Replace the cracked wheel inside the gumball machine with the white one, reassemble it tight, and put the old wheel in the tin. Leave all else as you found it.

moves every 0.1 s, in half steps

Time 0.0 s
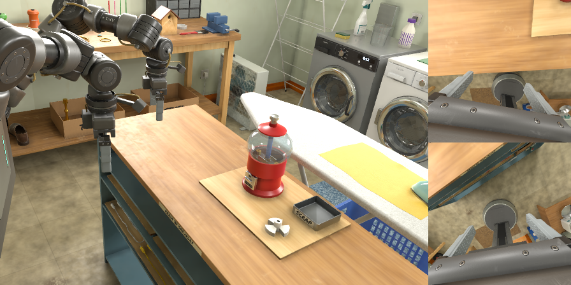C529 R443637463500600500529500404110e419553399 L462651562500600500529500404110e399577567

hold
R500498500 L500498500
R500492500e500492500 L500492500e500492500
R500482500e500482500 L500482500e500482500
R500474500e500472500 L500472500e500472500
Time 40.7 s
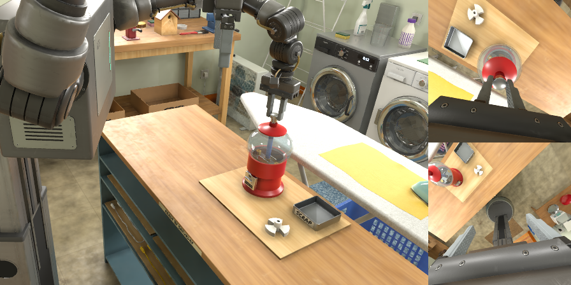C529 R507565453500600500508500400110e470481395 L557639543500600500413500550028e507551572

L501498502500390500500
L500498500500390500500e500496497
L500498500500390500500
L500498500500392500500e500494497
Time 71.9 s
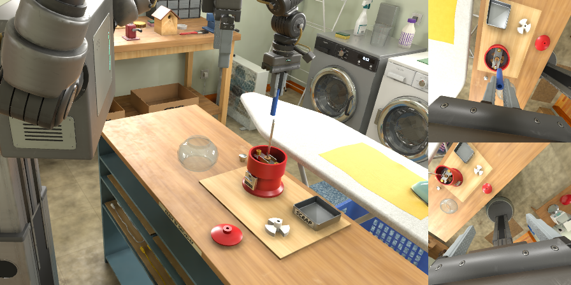C529 R507565452500600500508500400110e470481395 L555619540500600500418500443015e503535570

L474518472e500514510
L472528469e503522510
L471540467
L472548469
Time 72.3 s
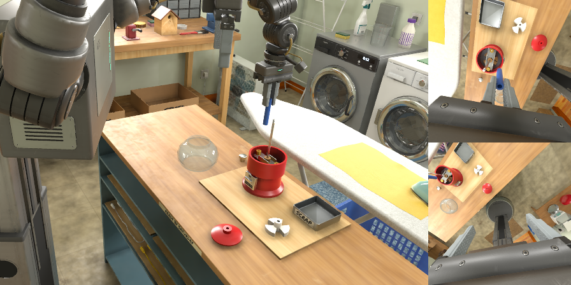C529 R507565453500600500508500400110e470481395 L549626534500600500418500443015e504539572

L471560467
L472570469
L472582471
L473590470
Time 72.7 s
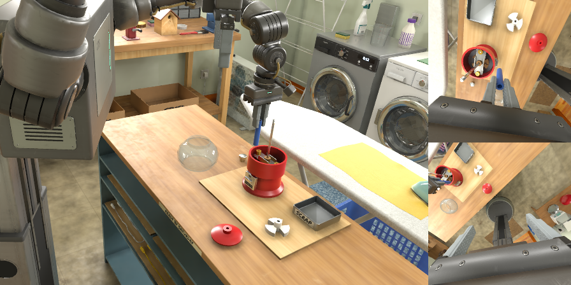C529 R507565453500600500508500400110e470481395 L543642527500600500418500443015e507549572

L473596470e519558485
L473598470e518560481
L472598471e515566483
L473596470e514570479
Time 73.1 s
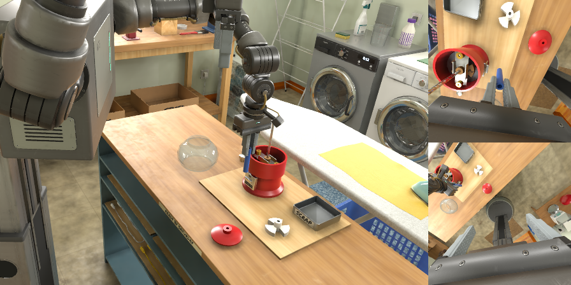C529 R507565452500600500508500400110e470481395 L537664521500600500418500443015e511562568

L474590472e511564476
L477582475
L482566481
L486552486
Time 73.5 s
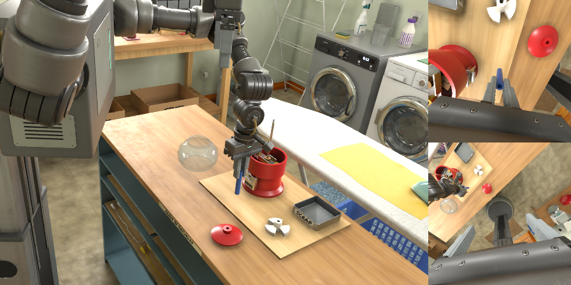C529 R507565453500600500508500400110e470480395 L533680516500600500418500443015e513575563

L490532490
L493520495
L497508497
hold
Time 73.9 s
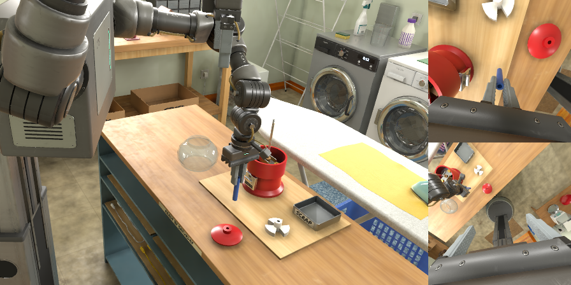C529 R507565453500600500508500400110e470480395 L531684515500600500418500443015e513579561

hold
hold
L500504500
L500510500
L500516500
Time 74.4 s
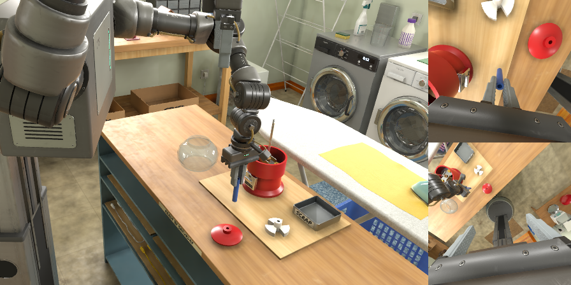C529 R507565453500600500508500400110e470480395 L531685515500600500418500443015e513580561

L500520500
L500520500
L500514500500500500521
hold
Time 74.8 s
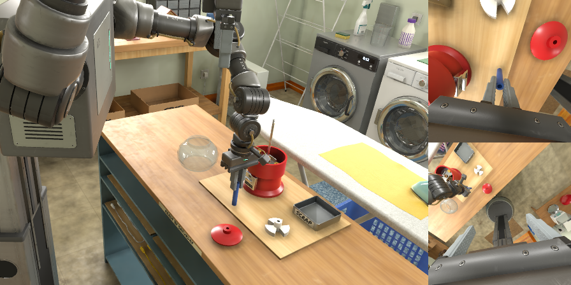C529 R507565453500600500508500400110e470480395 L532689515500600500418500443017e513583560

hold
hold
hold
hold
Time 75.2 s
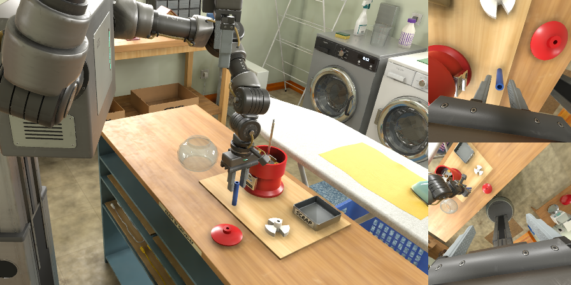C529 R507565453500600500508500400110e470480395 L532689515500600500418500443036e513583560

hold
L500488500
L500474500
L503460503499500498500
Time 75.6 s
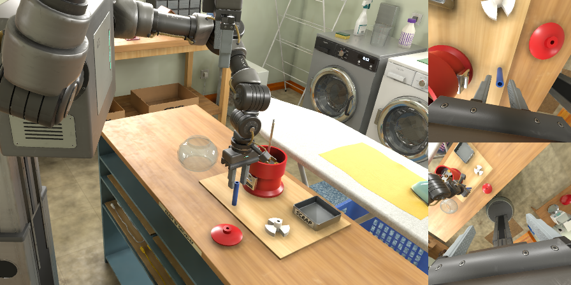C529 R507565453500600500508500400110e470480395 L532685515500600500418500443036e513582561

L503450507495500497497e496462527
L511450517489500493500e487460547
L517456525484500490500
L522460531481500487500
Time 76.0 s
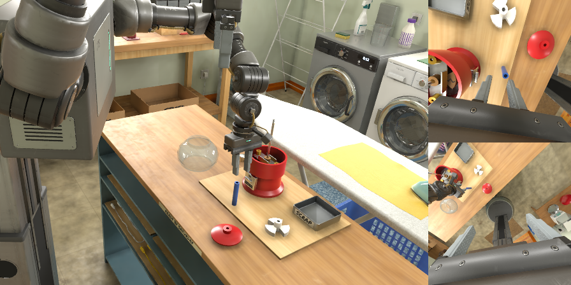C529 R507565452500600500508500400110e470481395 L535675519506599491418500443033e510574570

L524464532481500487496
L524468532481500487500
L523472528483500488500
L520478525484500490500
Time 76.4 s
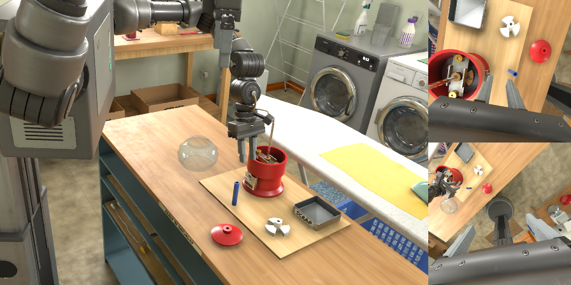C529 R507565453500600500508500400110e470481395 L540669525515596478418500443029e502572585

L519482523485500491500
L517490525488500492500
L516496523488500492497
L514498520489500493500
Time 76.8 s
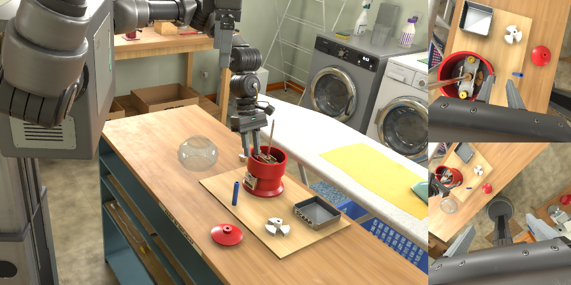C529 R507565453500600500508500400110e470481395 L543667530521593469418500443026e495573593

L514498517492500493500
L511500514495500497500
L509502511496500498500
L505500506497500497500
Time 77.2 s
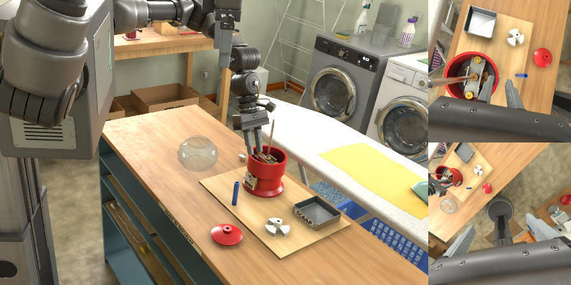C529 R507565453500600500508500400110e470481395 L545667533523591466418500443026e492574597

L503500503
L501500502499500498500
hold
hold
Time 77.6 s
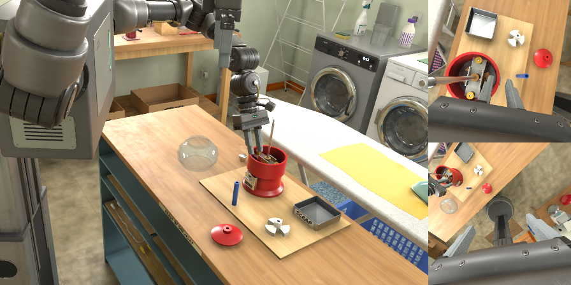C529 R507565453500600500508500400110e470481395 L546667534524591465418500443026e491574598

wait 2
L500502500
L500508500
L499518498
L499526498e508510491
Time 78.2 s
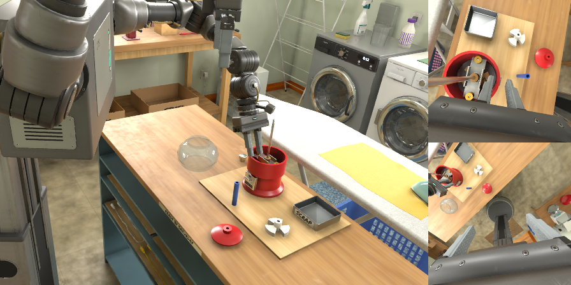C529 R507565453500600500508500400110e470481395 L546669533524591465418500443026e491576597

L500532500
L500536500
L500536500
L500530500
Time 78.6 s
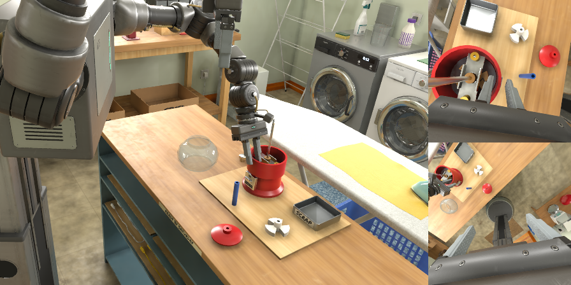C529 R507565453500600500508500400110e470481395 L546677533524591465417500443026e492580596

L500518500500500500500
L500512500
hold
hold
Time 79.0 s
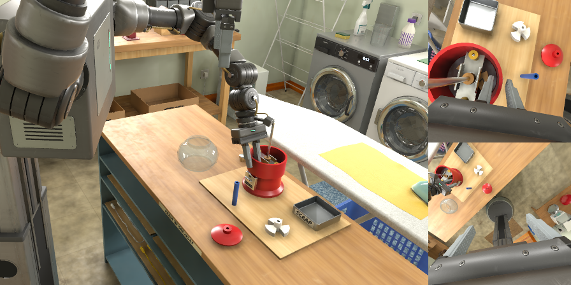C529 R507565453500600500508500400110e470481395 L546679533524591465417500444026e493582595

L500498500500500500474
hold
hold
hold
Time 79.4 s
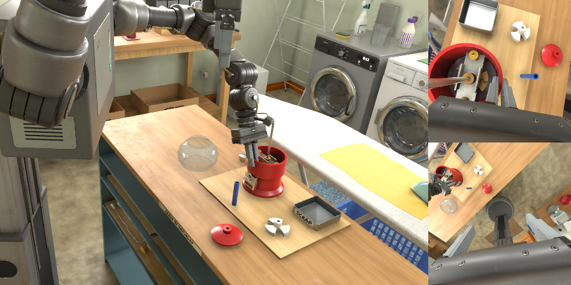C529 R507565453500600500508500400110e470481395 L546679533524591465417500444007e493582595

hold
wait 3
L500494500
L500486500
L500470500
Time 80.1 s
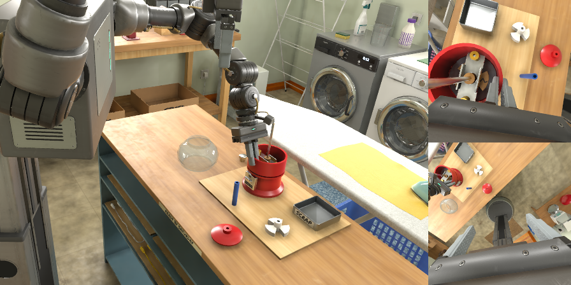C529 R507565453500600500508500400110e470481395 L546677534524591465417500443007e492581595

L499454498
L499436498
L499424498e498450510
Re498500501 L500412500e493442511
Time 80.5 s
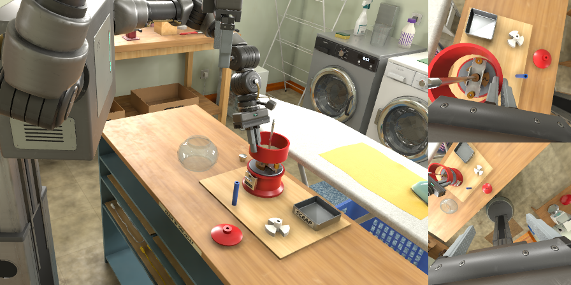C529 R507565453500600500508500400110e470481395 L546663533524591465417500443007e491573597

L500406500e489442512
L502400499e489440509
L500404500e488444507
L500404500e487444506
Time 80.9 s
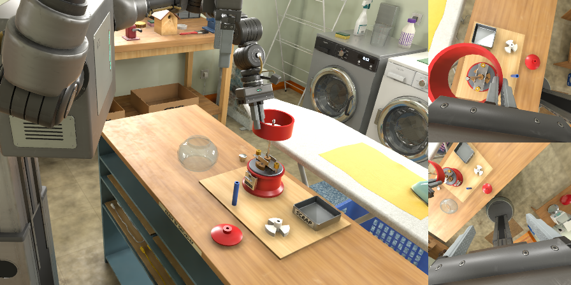C529 R507565453500600500508500400110e470481396 L546642534524591465418500443007e489561600

L497408503e485448504
L496420508e482456507
L493440516e479470512
L489464524e475484517
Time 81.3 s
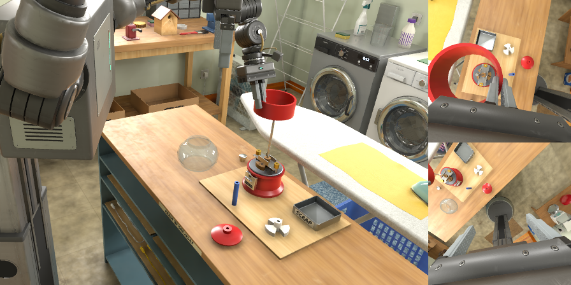C529 R507565452500600500508500400110e470481396 L545627536524591465417500444007e485552601

L487482534e474492519
L484498541
L481506544
L479520548
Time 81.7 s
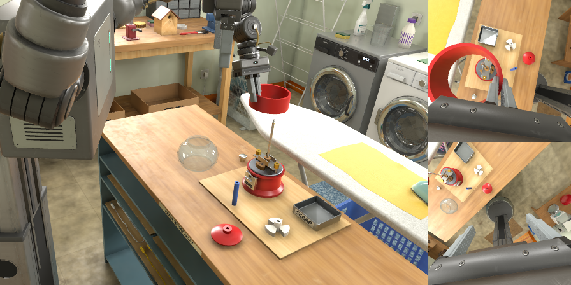C529 R507565453500600500508500400110e470481395 L541627545524591465417500444007e478551607

L479532550
L477544555
L475556559
L472570564
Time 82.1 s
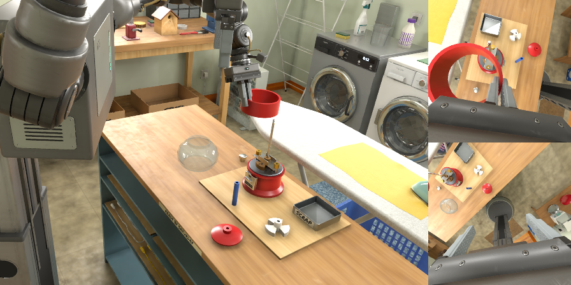C529 R507565453500600500508500400110e470481395 L536638557523591465417500444007e470558613

L470578565e459532526
L472580567
L473580565
L472582567
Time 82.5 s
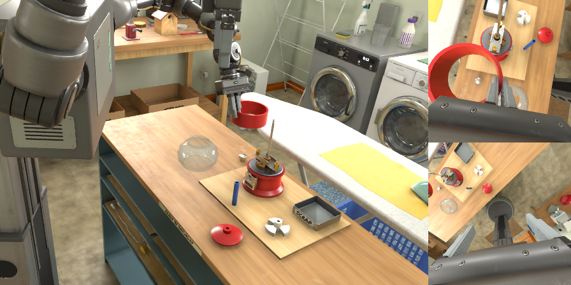C529 R507565453500600500508500400110e470481395 L530656571523591465417499444007e462566617

L472580567
L470582568
L469582566
L470582565
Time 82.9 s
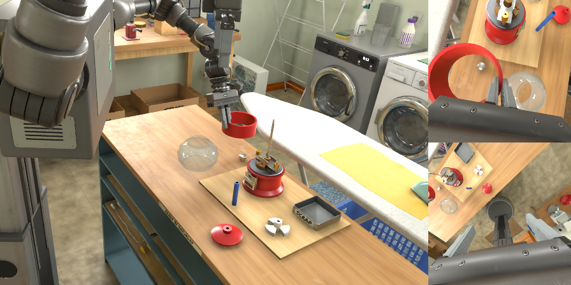C529 R507565453500600500508500400110e470481395 L524674586523591465417499444007e457573619

L473580565e497530500
L475574561e500528497
L479564553e497534497
L480552542e493536498
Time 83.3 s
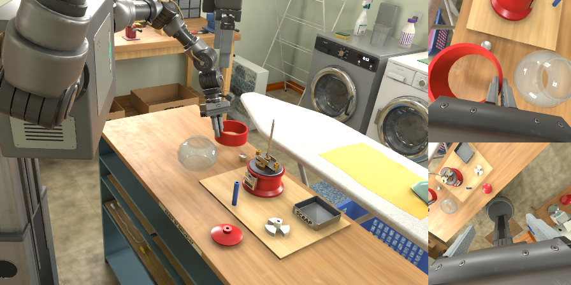C529 R507565453500600500508500400110e470481395 L519690598523591465417499444007e457581619

L484540534e497526497
L489526524
L494514515
L497506505
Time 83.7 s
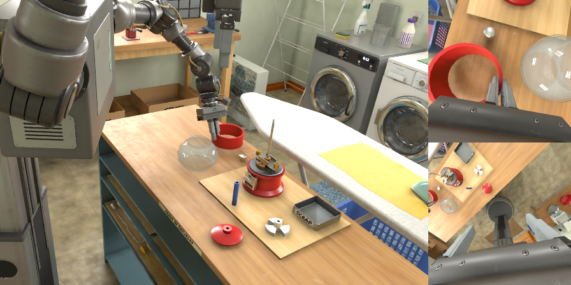C529 R507565453500600500508500400110e470481395 L516695603524591465417500444007e457585618

hold
hold
hold
L500502500
L500508500
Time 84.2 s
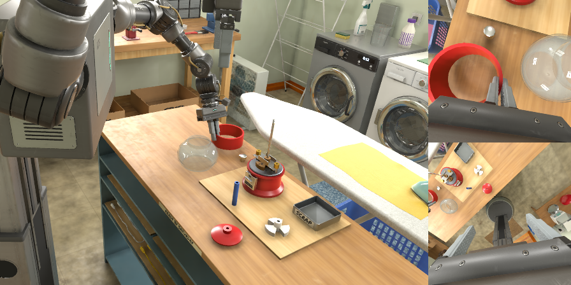C529 R507565453500600500508500400110e470481396 L516696603524591465417500444007e457585618

L500516500
L502520499
L502518499
L500512500500500500519
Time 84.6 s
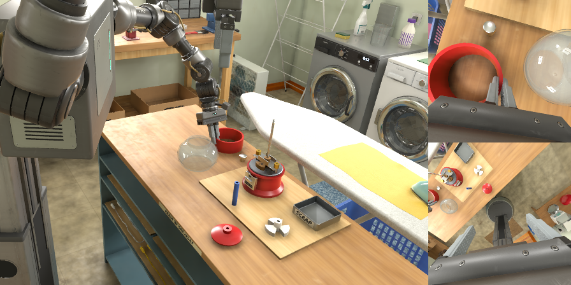C529 R507565453500600500508500400110e470481396 L517700603523591465417499444007e459588617

hold
hold
hold
hold
hold
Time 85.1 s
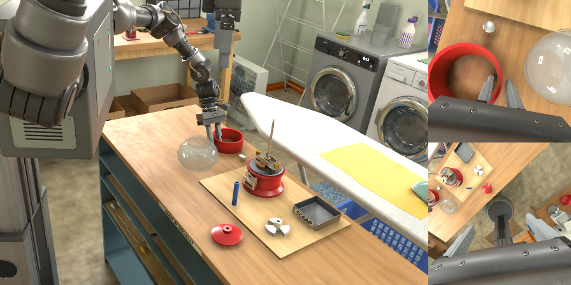C529 R507565453500600500508500400110e470481396 L517700603524591465417500444026e459588617

L500488500
L499472498
L504452492503502500500
L510440484503506500500
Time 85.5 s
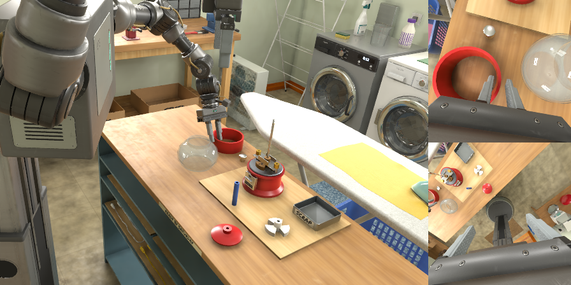C529 R507565453500600500508500400110e470481396 L517695602523591465417500444026e457585618

L523444465505516503500
L535456448508526507500
L547466434509532505500
L550470428512532506497e578476465
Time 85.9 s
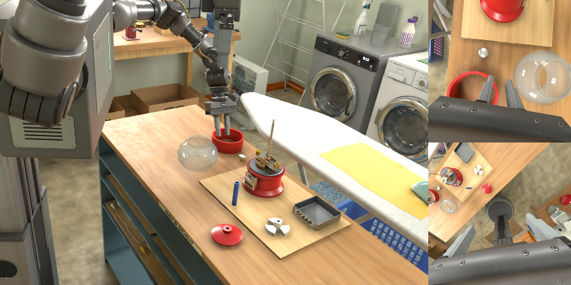C529 R507565453500600500508500400110e470481396 L523685592515593467409500459026e464579616

L550470428512532506500
L550468428513534503500
L547468428513534503500
L549468427513534503500
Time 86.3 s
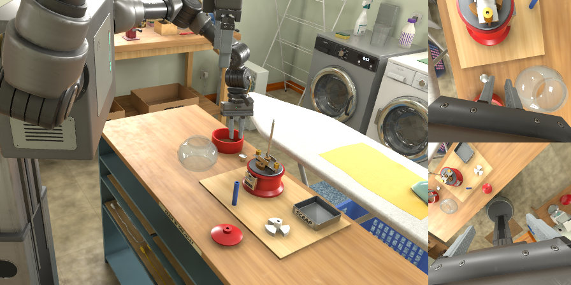C529 R507565453500600500508500400110e469481396 L534678577505596473402500482023e481574606

L549470427514534501500
L549470430513532500500
L545472435511530501500e566470429
L540474442510528500500e557472433
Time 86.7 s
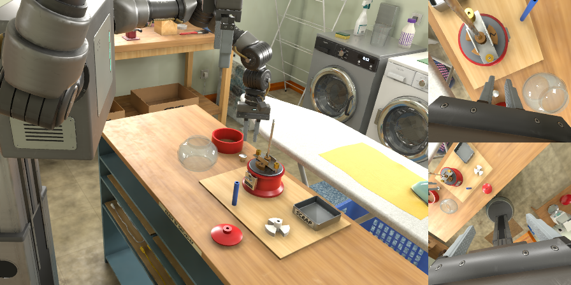C529 R507565453500600500508500400110e469481396 L545672562499598482400500507023e496569592

L531480452509522498500e540482447
L524486463507518499500e530498460
L517490476504512499500e518504478
L511492486502508499500e508504488
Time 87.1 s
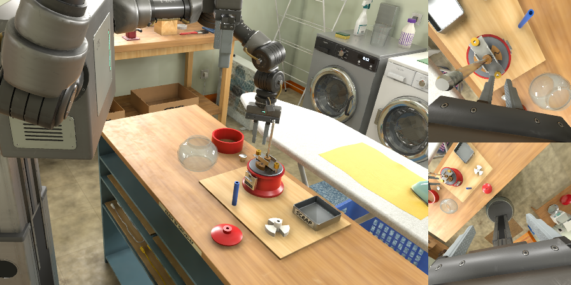C529 R507565452500600500508500400110e470481396 L550668554498599488402500520023e503567583

L502498493
hold
hold
L500500500
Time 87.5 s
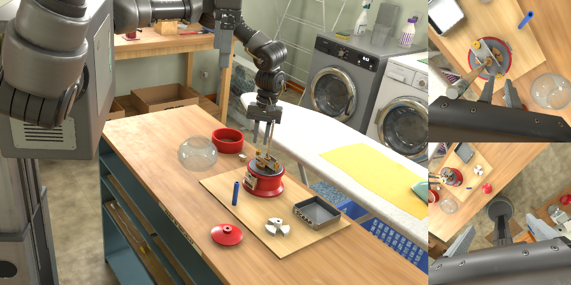C529 R507565453500600500508500400110e469481396 L551668553498599488402500522023e503567583

hold
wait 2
L500504500
L500510500
L500518500
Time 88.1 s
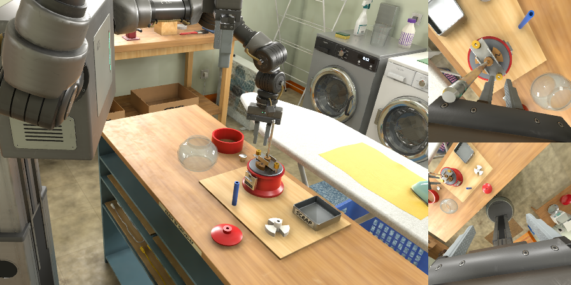C529 R507565453500600500508500400110e469481396 L551669553497599488402500522023e503568582

L500526500
L500530500
L500530500
L501520502
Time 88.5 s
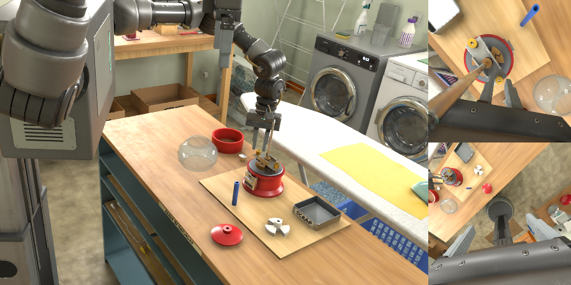C529 R507565453500600500508500400110e469481396 L551675553497599488402500522023e504572581

L500512500
L499506498
hold
hold
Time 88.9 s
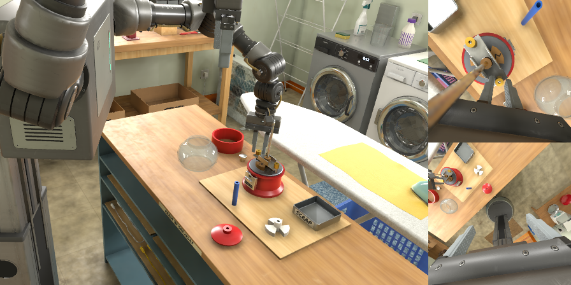C529 R507565453500600500508500400110e469481396 L551677553497599488402500522023e504574581

L500498500500500500486
hold
L500500500
L500500500
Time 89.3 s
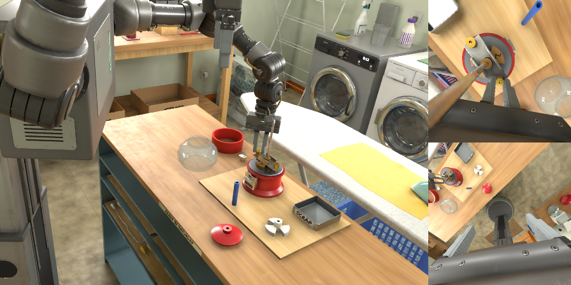C529 R507565453500600500508500400110e469481396 L551677553497599488402500522017e504574581

hold
hold
L500500500500454500500
L500500500501408502500
L500500500500390500500e481520528
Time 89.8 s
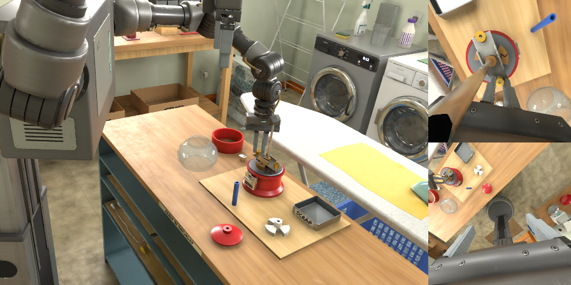C529 R507565453500600500508500400110e469481396 L551677553501599488401500489017e502576584

L500500500500390500500
L500500500500390500500
L500500500500390500500
L500500500500390500500e495516504
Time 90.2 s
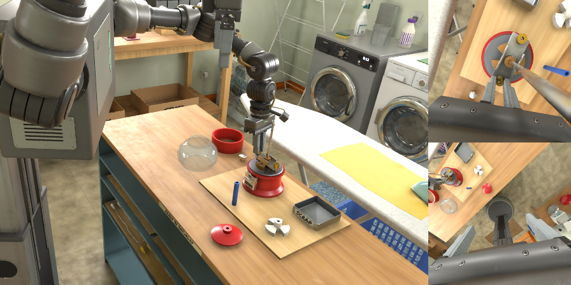C529 R507565453500600500508500400110e470481395 L551677553509599493440500420017e499580588

L500500500500398500500
L500500500500434500500
hold
hold
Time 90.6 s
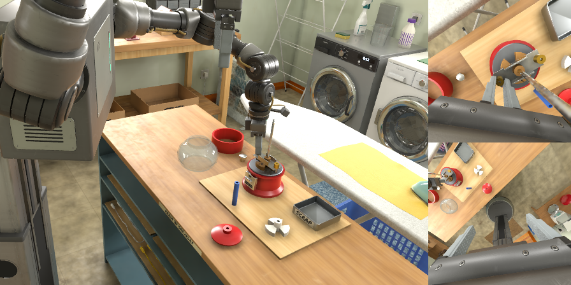C529 R507565453500600500508500400110e469481395 L551677553512599499485500401017e499583587

hold
L500500500500546500510
L500500500500590500505
L500500500500608500500e504480499
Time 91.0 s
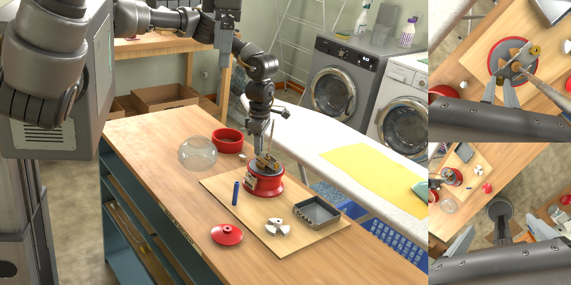C529 R507565453500600500508500400110e469481396 L551677553511599495454500411022e499581588

L500500500500610500500
L500500500500610500500
L500500500500610500500e518476478
L499498498500610500500
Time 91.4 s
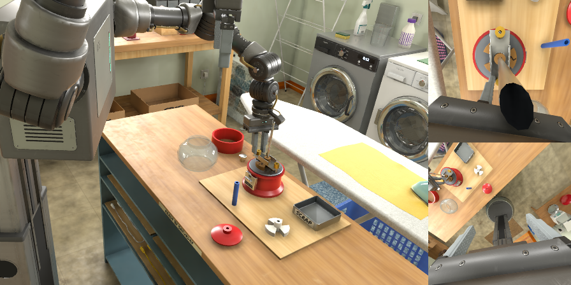C529 R507565453500600500508500400110e469481396 L551677553503599489404500473022e501577585

L502498499500596500491
L502500499500520500500
L500500500500438500500
L500500500499396498500e478518530
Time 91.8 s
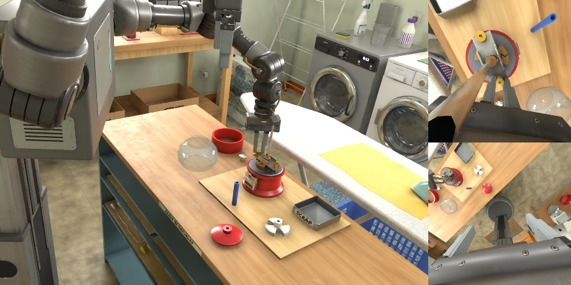C529 R507565452500600500508500400110e470481396 L551677553501599489401500490016e502576584

L500500500499388498500
L500500500500388500500
L500500500500392500500
L500500500500390500500e495516504
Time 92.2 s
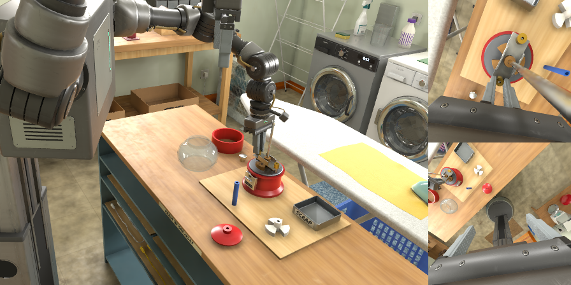C529 R507565453500600500508500400110e470481395 L551677553510599493440501420016e499581588

L500500500498404501510
L500500500498480501505
L500500500500562500500
L500500500500602500500
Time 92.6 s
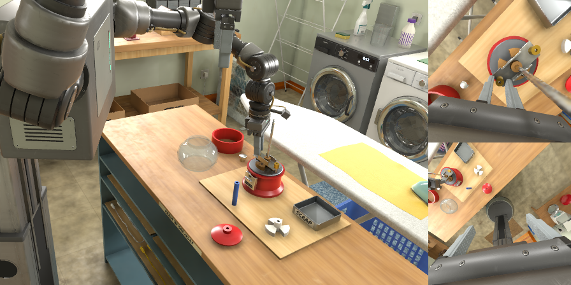C529 R507565453500600500508500400110e469481395 L551677553511599495454500411021e499581588

L500500500500610500500e511478491
L502500499500612500500
L502500499500610500500
L499500498500612500500e523474471
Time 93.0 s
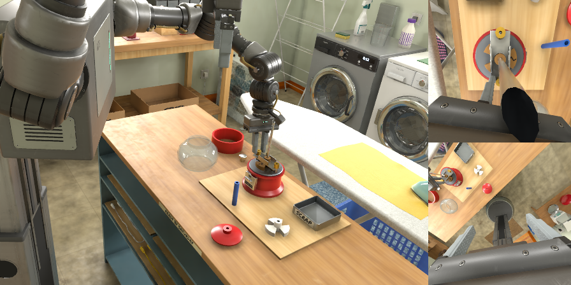C529 R507565453500600500508500400110e469481396 L551677553503599489404500472021e501577585

L499498498500596500491
L500498500500520500500
L498500501500438500500
L500500503499398498500
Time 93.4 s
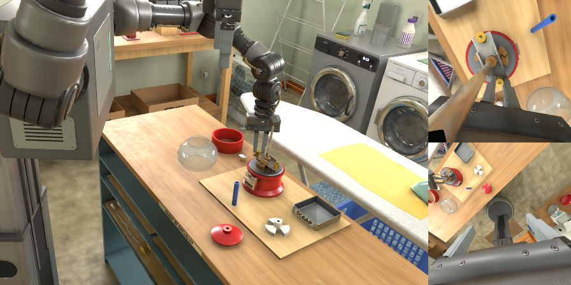C529 R507565452500600500508500400110e470481395 L551677553501599489401500490016e502576583

L500500503500388500500
L498500501500388500500e485518517
L500500500500390500500
L500500500500390500500
